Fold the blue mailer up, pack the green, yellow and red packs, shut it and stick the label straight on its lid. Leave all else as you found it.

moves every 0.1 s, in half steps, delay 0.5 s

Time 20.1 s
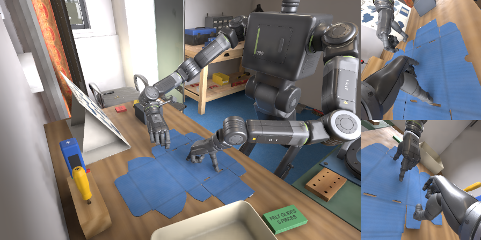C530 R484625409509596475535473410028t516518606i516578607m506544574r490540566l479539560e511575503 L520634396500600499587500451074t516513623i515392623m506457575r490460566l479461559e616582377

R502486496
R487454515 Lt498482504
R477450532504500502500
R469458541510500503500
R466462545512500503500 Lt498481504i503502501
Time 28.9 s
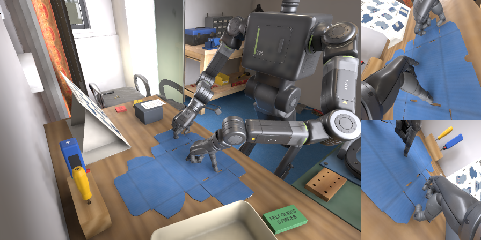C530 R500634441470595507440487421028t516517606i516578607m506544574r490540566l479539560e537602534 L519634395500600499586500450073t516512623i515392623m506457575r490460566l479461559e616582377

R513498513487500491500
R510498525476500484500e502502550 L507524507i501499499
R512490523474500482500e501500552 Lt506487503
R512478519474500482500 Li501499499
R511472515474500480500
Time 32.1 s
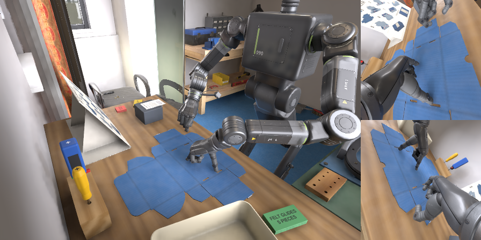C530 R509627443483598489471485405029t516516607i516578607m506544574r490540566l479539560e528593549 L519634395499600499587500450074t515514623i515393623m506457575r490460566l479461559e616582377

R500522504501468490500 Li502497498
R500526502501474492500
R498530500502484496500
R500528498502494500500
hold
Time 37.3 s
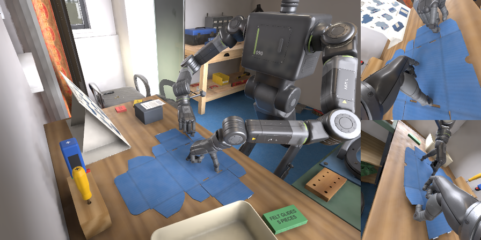C530 R511633444503599483518483403029t515517606i516578607m506544574r490540566l479539560e516582550 L519634396499600499586500450075t514515621i515393623m506457575r490460566l479461559e616582377

Rt502501499
hold
Rt503500499
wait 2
R500510504502500500500 Li501496498
R493520515504502500500 Lt505494501
R493532513506502501500
R496534504508502501500t499499500
R503524492t498499500
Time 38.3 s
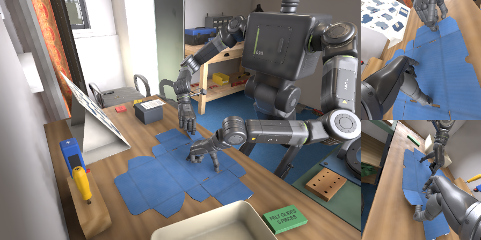C530 R511631443503599483518483403030t516516607i516578607m506544574r490540566l479539560e515581549 L520634396499600499586500450075t514515621i515393623m506457575r490460566l479461559e616582377

R507506485500500500500
R507496489492500499500t499499500 Li501497498
R505488492484500497500 Li501497498
R507474489482500496500
R511462483484500497500 Lt505493502i501497499
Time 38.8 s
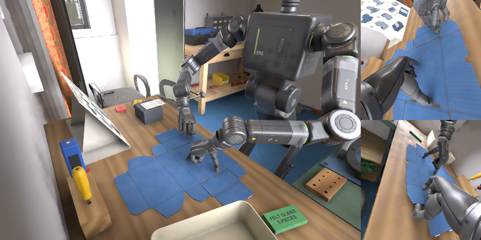C530 R511636445502599487517487402029t518517606i516578607m506544574r490540566l479539560e516582549 L520634395500600499586500450075t514514621i515392623m506457575r490460566l479461559e616582377

R518458474490500497500
R521460466 Lt505493502
R523466462498500500500t501501500 Li501499499
R528474455496500500500
R530484453492500499500t500501500 Li501500500
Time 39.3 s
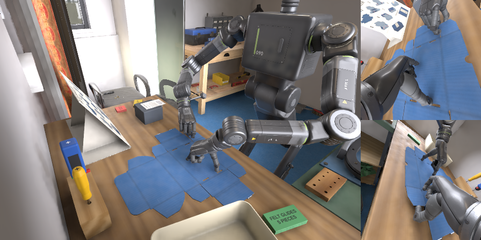C530 R512635443503598480517479404031t515515607i516578607m506544574r490540566l479539560e517583551 L520634395500600499586500449075t514514621i515392623m506457575r490460566l479461559e616582377

R532496453486500497500 Li500501501
R530512453488500497500 Li500502501
R528524457494500499500 Li500503501
R523536464
R520538472 Li501504502
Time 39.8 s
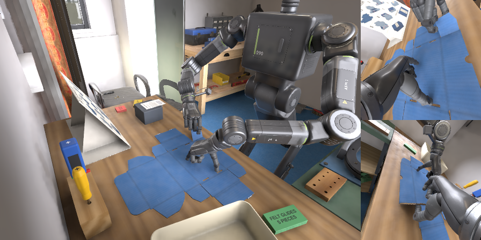C530 R518625434504596474517474405030t516516607i516578607m506544574r490540566l479539560e517584546 L520635395500600499586499450076t514514621i515391622m506457575r490460566l479461559e616582377

R507504489
R493464507t500499499 Li501505502
R478450524504500502500
R473454537508500501500t500499500 Li500505502
R468460543510500501500
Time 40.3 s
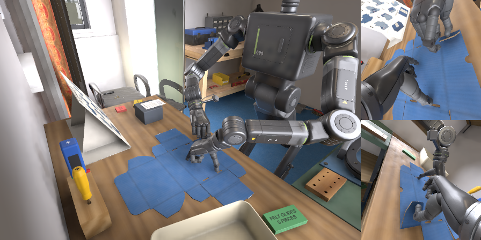C530 R525629422506594467517466407029t516517607i516578607m506544574r490540566l479539560e521590538 L520634395500600499586500449076t514515621i515391622m506457575r490460566l479461559e616582377

R468466543510500501500 Li500506502
R478478528508500501500 Li501506502
R493492511504500500500 Li501506502
Li501507503
hold
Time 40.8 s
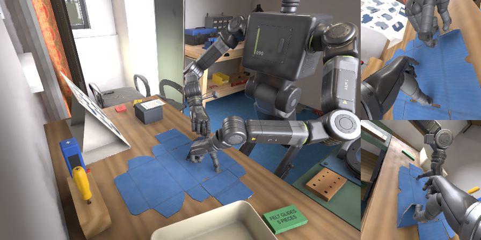C530 R523623426505595470517469406029t516517607i516578607m506544574r490540566l479539560e519588540 L519634395500600499586500449075t514515621i515392623m506457575r490460566l479461559e616582377

Li501508503
Lt504493501
R500500498
hold
Lt504493502
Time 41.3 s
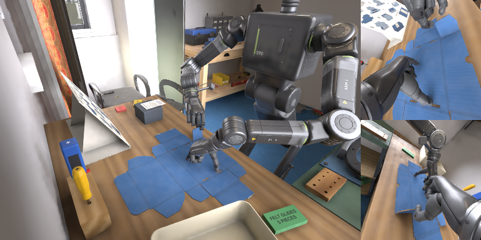C530 R519618432504597474517474405030t516516607i516578607m506544574r490540566l479539560e515584544 L519634396499600499586500449075t514515621i515392623m506457575r490460566l479461559e616582377

R498500498
Lt504492502
Li501508502
Li501508503
hold
Lt504491503
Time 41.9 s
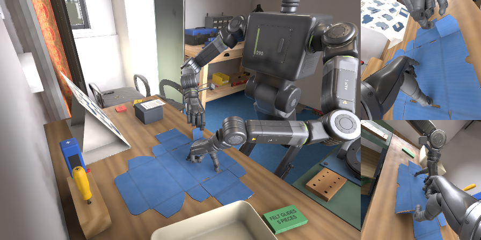C530 R519618432504597475517474405030t516516607i516578607m506544574r490540566l479539560e516584543 L519634396499600499586500449075t514515621i515394623m506457575r490460566l479461559e616582377

hold
hold
hold
hold
hold
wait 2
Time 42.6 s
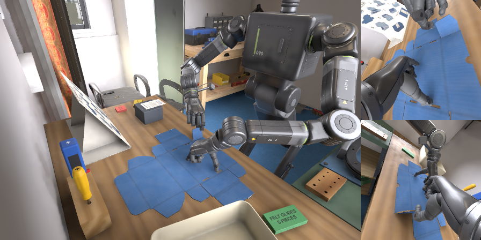C530 R519618432504597475517474405030t516516607i516578607m506544574r490540566l479539560e515584543 L519634396499600499586501450075t514516621i515394624m506457575r490460566l479461559e616582377

hold
R459500490502496500500 Lt504492502
R418502479504490502500
R397502471506488501500 Lt505493501
R397504471506488501500
R399504473504490502500 Li501509503
R399504475504490502500
R401508475506490501500
R406518476506490503500
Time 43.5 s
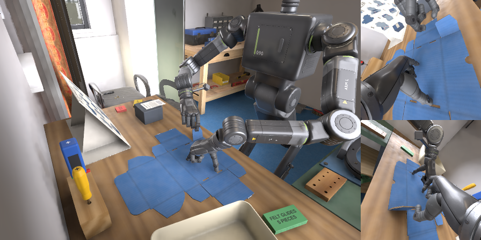C530 R514619430504597476519475405030t516516607i516578607m506544574r490540566l479539560e513581540 L519634396499600499586501450074t514515622i515394624m506457575r490460566l479461559e616582377

R434548484508492503500
R465576491508496503500
R486576497506500503500
R496558498507500505500
R503532494
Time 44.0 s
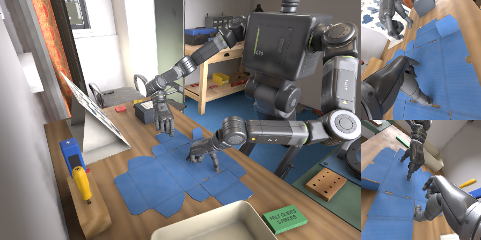C530 R487620424506598481529480406030t516516607i516578607m506544574r490540566l479539560e507575521 L519634396499600499586500449075t515515621i515394624m506457575r490460566l479461559e616582377

R509510487500500502500
R507496491492502497500
R505486493483502493500 Lt504492502
R507474491483500493500
R511464485486500495500 Li500509503
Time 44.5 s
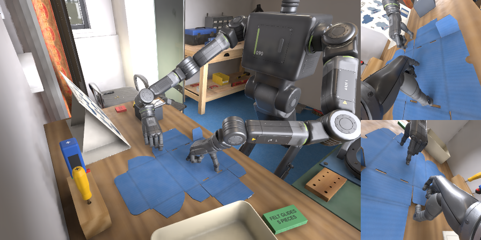C530 R475635421505599487534486407030t516516607i516578607m506544574r490540566l479539560e510573504 L519634396499600499586501449075t515515621i516394624m506457575r490460566l479461559e616582377

R518458476490500497500t501502499
R525460466
R528468457498500498500 Lt504491502
R530472455498500498500t500501500e500490482 Li501508502
R530484455492500497500e506498481
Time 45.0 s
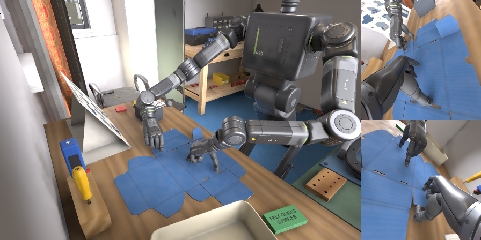C530 R476635419507598480533479408031t516515607i516578607m506544574r490540566l479539560e511575505 L519634396499600499586501449075t515516621i515395624m506457575r490460566l479461559e616582377

R532494455486500495500 Lt504491502
R532510455488500495500
R528522457 Li501509503
R525538464t500499500
R520538472
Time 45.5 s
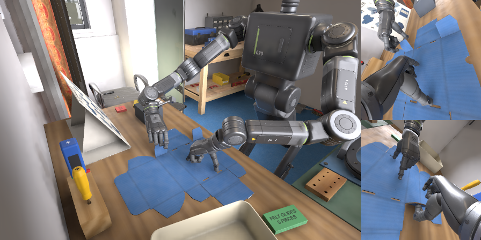C530 R482626410509597475533474409029t516517607i516578607m506544574r490540566l479539560e511575504 L519634396499600499586501449074t515515621i515394624m506457575r490460566l479461559e616582377

R507504489
R493464507
R480450528504500502500
R473454539508500503500
R468458545510500503500
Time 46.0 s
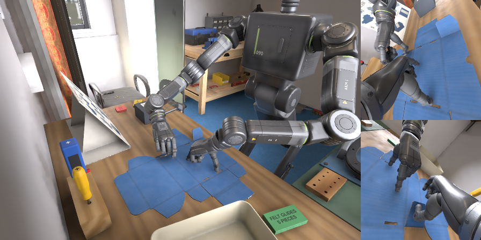C530 R490629398511594468533466412029t516517607i516578607m506544574r490540566l479539560e516576495 L519634396499600499586500450074t515515621i515394623m506457575r490460566l479461559e616582377

R472464543510500503500
R481478530 Li500510503
hold
hold
hold
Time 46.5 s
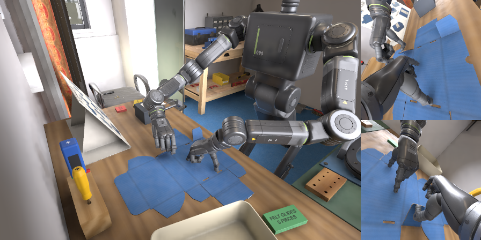C530 R489624400510595470533469411030t516516607i516578607m506544574r490540566l479539560e513575500 L519634396499600499586500450074t515515621i515394624m506457575r490460566l479461559e616582377

hold
hold
hold
hold
hold
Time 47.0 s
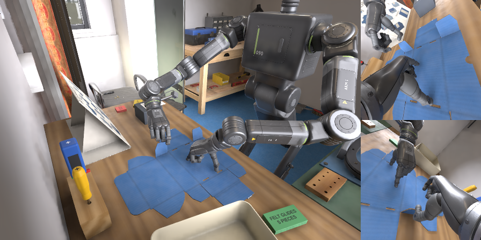C530 R484618407509597476533474409030t516516607i516578607m506544574r490540566l479539560e510573505 L519634396499600499586500449074t515515621i515394624m506457575r490460566l479461559e616582377

hold
hold
Lt504491503
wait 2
Li501509502
R503498514502508500500e493502529
R509496537504522500500 Lt504490502
R515496557504532500500 Li501510503
R520496563504536500500 Lt504491502i501511503
R521496560502536500500 Lt504492502i501513504
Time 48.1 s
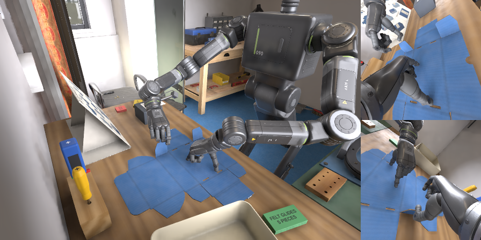C530 R484618407509597476533474409030t516516607i516578607m506544574r490540566l479539560e510573505 L519634396499600500586501449075t515516621i515395624m506457575r490460566l479461559e616582377

R521500556504536500500 Lt504493502i501515504
R525502554504536496500 Lt504493501
R529506550503534494500 Lt504493501
R532510545501534492500
R534514541501534490500
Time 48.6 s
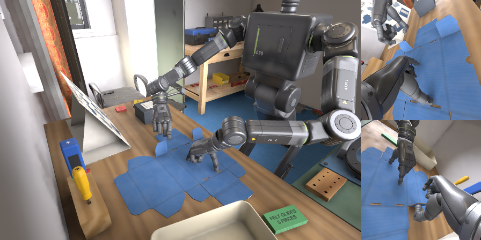C530 R487618417503597477514477404030t516516607i516578607m506544574r490540566l479539560e508576522 L519634396499600499586500449074t515514622i515394623m506457575r490460566l479461559e616582377

R538518541501534490500
R538520539503534488500 Lt504493502
R535526533501534488500
R528534526501534488500 Lt504492502
R516546517501534490500
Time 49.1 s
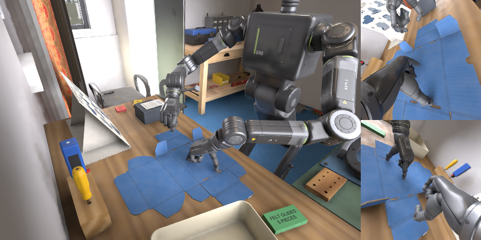C530 R494619432499598479482479404030t516516607i516578607m506544574r490540566l479539560e511579541 L519634396499600500586501450074t515515621i515395624m506457575r490460566l479461559e616582377

R501558506499534492500
R494560501501526494500
R496552498504514496500
R491534493502504498500
R483516487
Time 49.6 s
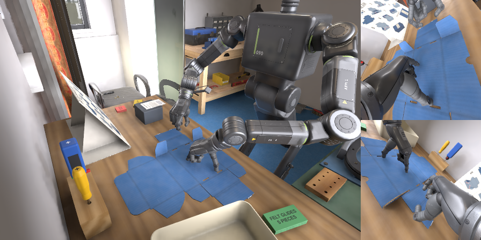C530 R502624441503598479454483413030t516516607i516578607m506544574r490540566l479539560e522588550 L519634396498600500586501450074t515516621i515396624m506457575r490460566l479461559e616582377

R479516488 Lt504492502i502513503
hold
Rt498501500
Rt497502500
hold
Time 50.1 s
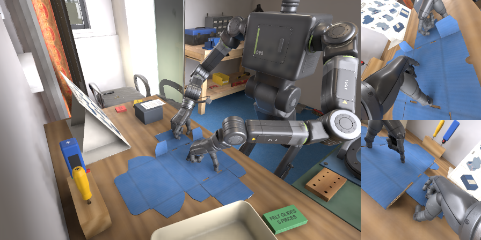C530 R503637442505598479435487425030t516516607i516578607m506544574r490540566l479539560e530595548 L519634396498600499586501450074t515515621i515396624m506457575r490460566l479461559e616582377

Rt496502499
Li503513503
Rt495503499
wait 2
R492514497
R490512495t496503499
R490506495
R494502497496500504500 Lt504493501
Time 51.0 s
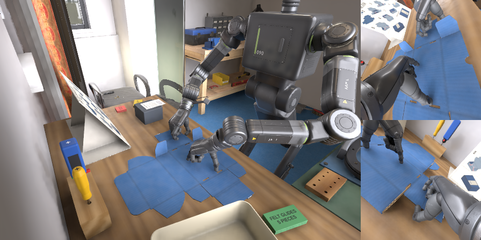C530 R501637440506598480435488425031t517515607i516578607m506544574r490540566l479539560e529594546 L519634396498600499587501450073t514514621i515396624m506457575r490460566l479461559e616582377

Rt496503499
R496500498t497503499 Lt503494501
hold
Rt499502500 Lt503494502
hold
Rt499501500
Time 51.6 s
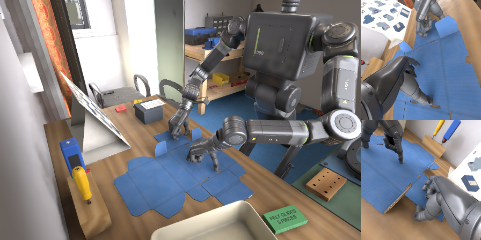C530 R500637440505598480435488425030t515516607i516578607m506544574r490540566l479539560e529595545 L519634396498600499587501450073t515514621i515396624m506457575r490460566l479461559e616582377

R496502498 Lt503493502
Rt499501499
Rt500501499
R496498496504496504500
R497492494511494509500 Lt503494501
R499486492519496514500
R501484490526498518500
R501484490528498520500
R501482488528498520500t500501500
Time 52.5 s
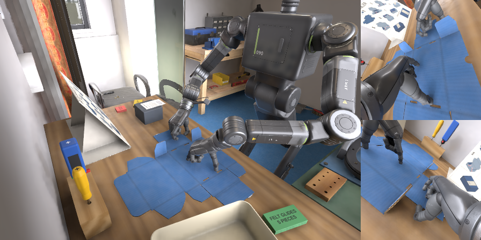C530 R500637440504598478435486426029t515517607i516578607m506544574r490540566l479539560e529595546 L519634396498600500587501450073t516514622i515397624m506457575r490460566l479461559e616582377

R503482488528500520500t501500500
R503482486528500522500
R505482486530498521500
R507484485530498519500t501502498e489490443
R507486485530500519500e491490441
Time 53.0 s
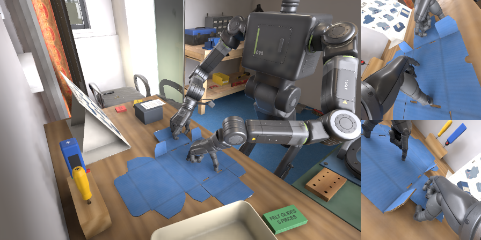C530 R500635440494600494438491422029t515517607i516578607m506544574r490540566l479539560e527595539 L519634396498600500587501450073t516514621i515397624m506457575r490460566l479461559e616582377

R507486483530500521500
R508486481528500522500t500502498
R510486481528498520500
R509490491511496511500
R509494507488494499500
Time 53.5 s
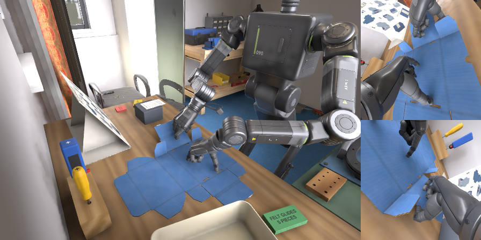C530 R501631438474594521439501421031t516515608i516578607m506544574r490540566l479539560e525594526 L519634396498600500587501450073t516514621i515397624m506457575r490460566l479461559e616582377

R510496519473492490500
R510494523469494487500t500499500
R508486521467496487500
R508474519467498489500
R508466517467500491500e498494564
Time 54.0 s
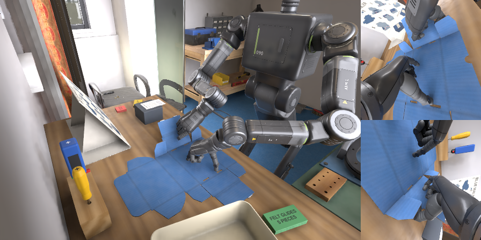C530 R503628436459582540438507422029t516516607i516578607m506544574r490540566l479539560e525593514 L519634396498600500587501450073t516514621i515397624m506457575r490460566l479461559e616582377

R508464517467500489500t500499500
R505474512477500492500
R500488504490500497500 Li502512503
hold
hold
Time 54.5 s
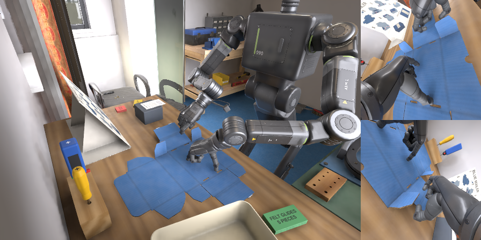C530 R506626440466593516442492419029t516517607i516578607m506544574r490540566l479539560e526595531 L519634396498600500587501450073t516514621i516397624m506457575r490460566l479461559e616582377

R500500500
R500500500
hold
Rt500497503i499503504 L510518503t501485505i501515504
Rt499492510i498508512 L510484503504494502500t500482503i500515502
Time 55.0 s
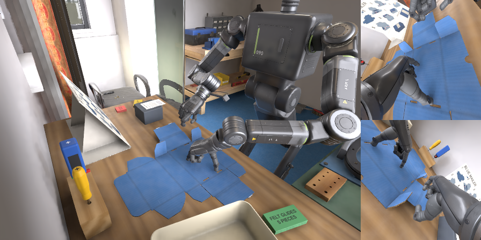C530 R507620442471596496441479422029t516516607i516578607m506544574r490540566l479539560e526593540 L519634396498600500587501450073t516514621i515397624m506457575r490460566l479461559e616582377

Rt499489515i499512517 L510442499507490505500t500480498i500516497
Rt498486513i500515512 L503412484507490511500i500508494
R502496498500498500500t500484507i501514504 L499412464505492512500t499492489i500506487
R501496484502486496500t503484501i500512499 L496450436505500510500t500490487i500508487
R501494466505472492500t501490499i500508499 L490484413505506508500t501483496i501514496m500500498r500500499l500500499
R498490456507466489500 L489504399505510508500t500500498i500500498m500500499r500499500l500500501
R498490454507464487500 L487508397505512508500t500500498i500499499l500500501
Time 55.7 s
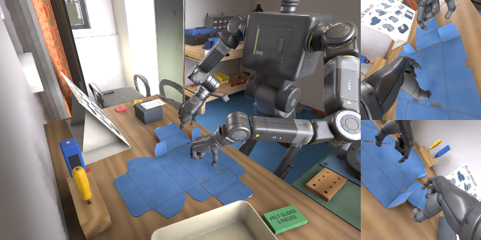C530 R507620442472596497441480422042t515508617i514588621m506544574r490540566l479539560e526594540 L520630396497600502588504453048t516497624i515412625m506457575r490460566l479461559e619581376

R498490456505464488500 L489510397503512506500t500490494i501510495m500500498r500500498l500500499
R500490456505464490500 L490508407501510506500t502476491i504523491m500500497r500500497l501500497
R502490458505464490500 L495504446500506504500t500503498i500496498m500500501r500500501l501500500
R500488456505464490500 L500500482t500513500i498487500
R500488456505464488500 Ll500500502
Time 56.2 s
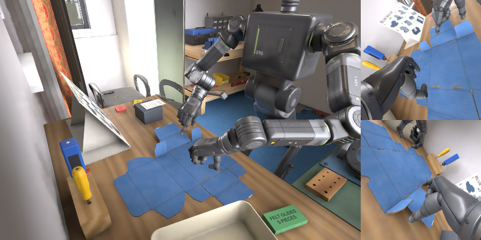C530 R507619434478597496457486411071t516488623i515605624m506544574r490540566l479539560e521590537 L518619375488599507586514452028t516483613i516423612m506457573r490460566l479461560e619576371

R500490456507464487500
R500498456507464489500 Li500499500
R500510458505468490500 L500498500
R501542468503474492500
R500572480501482494500
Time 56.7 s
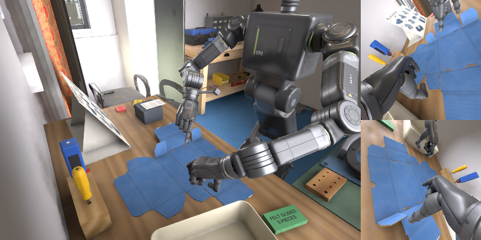C530 R507617422489599496487495401071t515488623i515604624m506544574r490540566l479539560e513583527 L515621359485598510583518447025t516481607i516424608m506457574r490460566l479461559e610572372

R501580494
R502564500
R500548504
R500536502
R501528506
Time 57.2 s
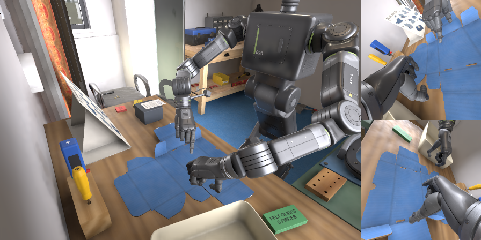C530 R507623411499600500516500401071t515488623i515604624m506544574r490540566l479539560e510577513 L515621359485598510583518447029t516484607i516422608m506457574r490459566l479461560e610572372

hold
R499528506504500500500t500504501i501504499
hold
Ri501505498 L498500500
Rt499505502
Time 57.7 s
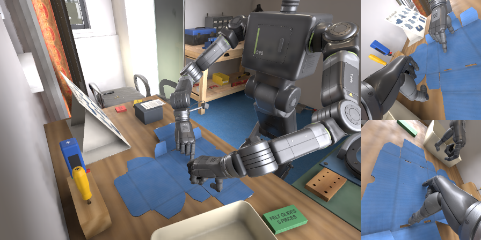C530 R508634410500600498518499402073t515485622i515603625m506544574r490540566l479539560e515581510 L516620359485598509583518447029t516484607i516422608m506457574r490459566l479461560e610572372

Rt499506502i501505498
L498502498
Rt499507502
Rt499508502 L496502498
hold
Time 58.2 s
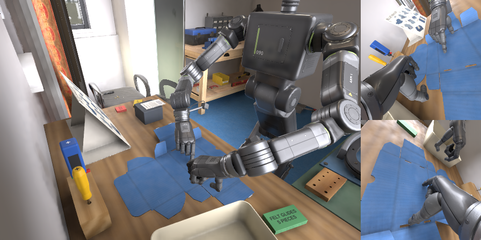C530 R507634410500600498518498402074t516485622i515604624m506544574r490540566l479539560e515582510 L516620360485598509583518447029t516484607i516422608m506457574r490459566l479461560e610572372

Rt498509502
hold
Rt498510503i500501500
Ri500498501
Ri500497501
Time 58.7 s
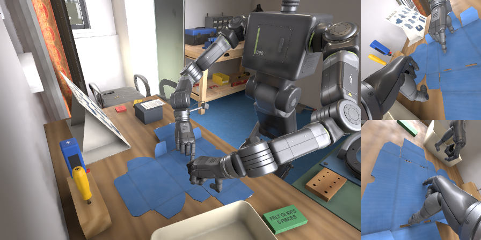C530 R507634410500600499518499402075t516485622i515607623m506544574r490540566l479539560e515581510 L516621359485598509583518447029t516484607i516422608m506457574r490459566l479461560e609572372

Ri500496501 L498522498492496503500
Rt498509502i500495501 L498550498482490506500
Ri501494502 L498566500478488506500
Rt498509502i501493502 L496566500479488508500
Rt498508502i501491503 L496554502484492503500
Rt498508501i501490503 L498542502
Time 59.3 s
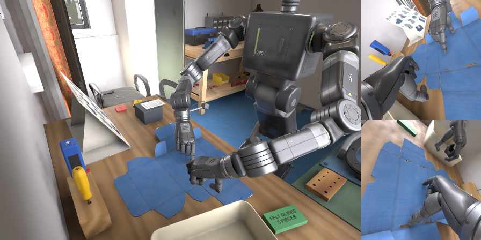C530 R508634410500600499518499402075t515485622i515606623m506544574r490540566l479539560e515581510 L515621359485598509583518447029t516484607i516422608m506457574r490459566l479461560e609572372

Ri501488503 L493522507498498498500
Ri501487503 L487508513
Rt497508502i501486504 L489504515500500500500
Rt498508502 L493500509502500502500t501500500
L495494507504500504500e506498495
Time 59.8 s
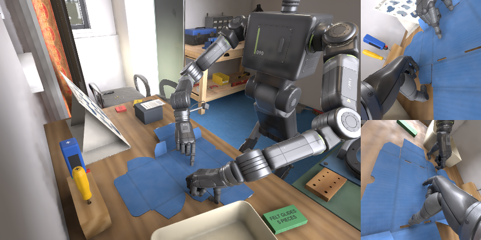C530 R508634410500600499518499402075t515485622i515606623m506544574r490540566l479539560e515582510 L515636359480598491587513452029t516484607i516422608m506457574r490459566l479461560e614579375

Ri502487503 L494488505505500506500t502498499
Ri502488503 L494482505503500506500t503498499
L493480509503500506500
L491478511t502497499
L491478513t502497498
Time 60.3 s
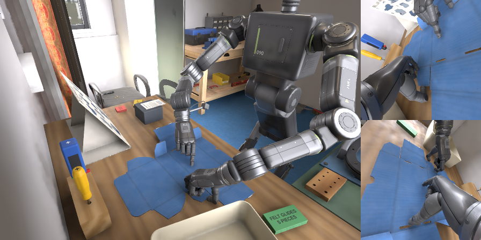C530 R508634410500600498518498402075t515484621i515604624m506544574r490540566l479539560e515582510 L514637360481598491587513453031t514485608i516422608m506457574r490459566l479461560e614580376

L498488502t503497498
L507506487500500498500t503497498
L507524487499500494500
Rt497508502 L501534494497500492500
L495526507497500494500t499502501
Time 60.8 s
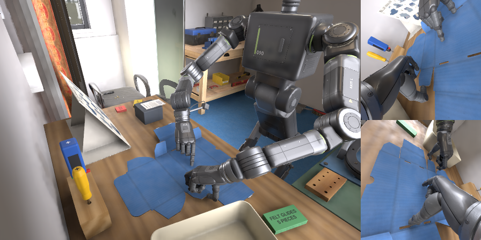C530 R508634409500600498517498402075t515484621i515604624m506544574r490540566l479539560e515582510 L514633360477597492587517453031t515485608i516422608m506457574r490459566l479461560e616579375

L489510513t498502501
L491496511503500506500
L493490509507500513500t499501500
L493478509509500515500
L489466513507500513500
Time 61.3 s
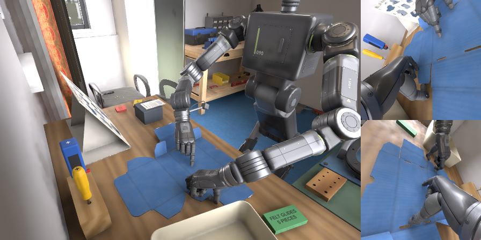C530 R508634410500600498517498402075t515484621i515604624m506544574r490540566l479539560e515582510 L515637359480598491587513453027t518482606i516422608m506457574r490459566l479461560e615579375

L484460522505500510500
L477458530505500506500t502498499
L469464541t503497499
L462474552502502502500t503496499
L459490558505502508500t504496499
